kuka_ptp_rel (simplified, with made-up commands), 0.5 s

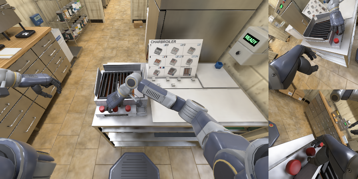R joints 8 52 -69 81 77 -73 -66, 400 117 89, 17 12 -98, -53 85 1, 42, tips 15 18 124, 24 75 125, 6 75 125, -10 40 66, -21 39 60. L joints 83 60 -50 96 85 -100 -38, 405 401 236, 0 -1 -100, -76 65 0, 25, tips 15 -27 125, 24 -66 126, 7 -67 125, -10 -40 66, -21 -39 60. Torso joints 673. Base. Head 0 52. Camera 109 2 647, 61 0 -79, 0 -100 0

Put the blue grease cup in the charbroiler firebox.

R: PTP_REL {A1 7.80, A2 4.81, A3 5.09, A4 12.91, A5 0.73, A6 -5.12, A7 14.04}
L: PTP_REL {A1 -0.01, A2 0.03, A3 0.01, A4 0.15, A5 0.02, A6 -0.02, A7 0.15}
L: GRIP(25.1)
